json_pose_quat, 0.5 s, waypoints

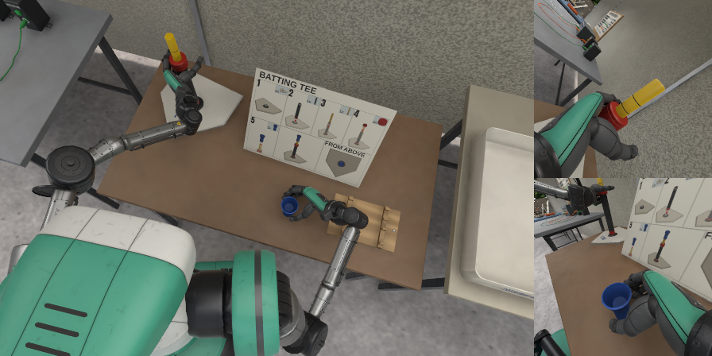R 340 -306 50, -15 70 -70, 98 21 0, 56, tips 15 11 125, 21 82 125, 4 82 125, -13 83 122, -28 85 110. L 773 -6 248, 92 -40 0, -40 -92 0, 72, tips 15 -4 125, 21 -92 125, 4 -90 125, -13 -90 121, -27 -92 108. Base. Camera 84 -221 1057, 33 -2 -94, -4 -100 0
{"right": {"position": [0.340, -0.306, 0.050], "rotation": [0.303, -0.579, -0.717, -0.243], "gripper": 0.056, "thumb": [0.015, 0.011, 0.125], "index": [0.021, 0.082, 0.125], "middle": [0.004, 0.082, 0.125], "ring": [-0.013, 0.083, 0.122], "little": [-0.028, 0.085, 0.110]}, "left": {"position": [0.773, -0.006, 0.248], "rotation": [0.143, 0.693, -0.143, 0.692], "gripper": 0.072, "thumb": [0.015, -0.004, 0.125], "index": [0.021, -0.092, 0.125], "middle": [0.004, -0.090, 0.125], "ring": [-0.013, -0.090, 0.121], "little": [-0.027, -0.092, 0.108]}, "base": [0.000, 0.000, 0.000]}

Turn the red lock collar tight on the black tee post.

{"right": {"position": [0.340, -0.307, 0.050], "rotation": [0.304, -0.579, -0.717, -0.243], "ring": [-0.012, 0.083, 0.122]}, "left": {"position": [0.767, 0.041, 0.249], "rotation": [0.145, 0.694, -0.145, 0.691], "gripper": 0.070, "thumb": [0.015, -0.004, 0.124], "index": [0.021, -0.088, 0.126], "middle": [0.004, -0.089, 0.125], "little": [-0.027, -0.092, 0.109]}, "base": [0.000, 0.000, -0.001]}
